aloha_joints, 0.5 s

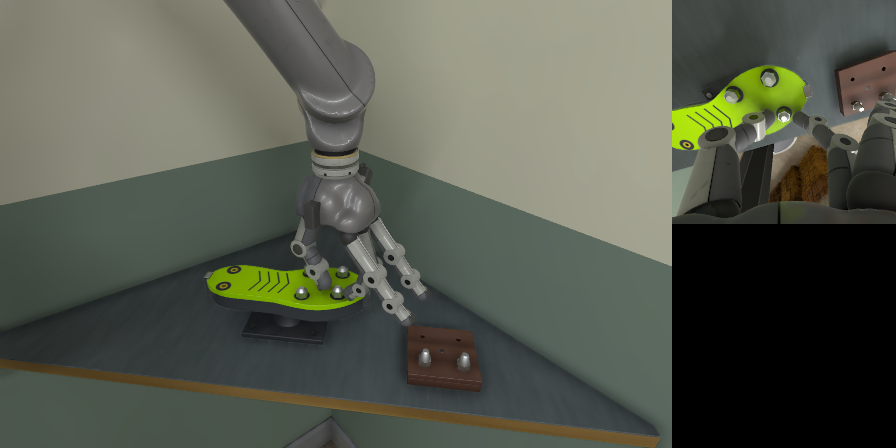R joints -40 44 -31 110 26 42 38, 558 126 105, 1 0 -100, 44 -90 0, 24, tips 0 -25 176, 30 119 162, 0 22 178, -30 120 161. Torso joints 876. Base. Camera 294 -288 461, 47 75 -47, 84 -54 -1
[-0.691, 0.765, -0.545, 1.916, 0.454, 0.738, 0.663, 0.15, 0.000, -0.025, 0.176, 0.030, 0.119, 0.162, 0.000, 0.022, 0.178, -0.030, 0.120, 0.161, 0.876, 0.000, 0.000, 0.000]

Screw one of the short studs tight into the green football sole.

[-0.494, 0.707, -0.300, 1.911, 0.189, 0.668, -0.131, 0.16, 0.000, -0.025, 0.176, 0.030, 0.125, 0.157, 0.000, 0.022, 0.178, -0.030, 0.122, 0.159, 0.876, 0.000, 0.000, 0.000]
